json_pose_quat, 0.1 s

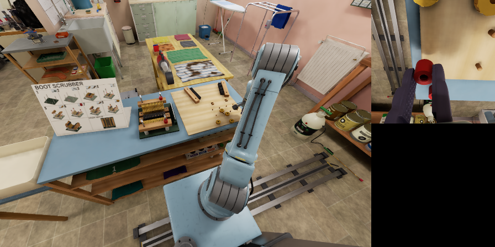R 430 -372 57, 0 0 -100, 97 26 0, 21. Base. Head -19 52. Camera 12 160 665, 59 -20 -78, -32 -95 0
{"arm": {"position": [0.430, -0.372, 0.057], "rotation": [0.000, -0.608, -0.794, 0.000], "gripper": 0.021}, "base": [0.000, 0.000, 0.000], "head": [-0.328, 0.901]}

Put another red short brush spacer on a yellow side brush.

{"arm": {"position": [0.436, -0.326, 0.075], "rotation": [0.000, -0.612, -0.791, 0.000], "gripper": 0.000}}
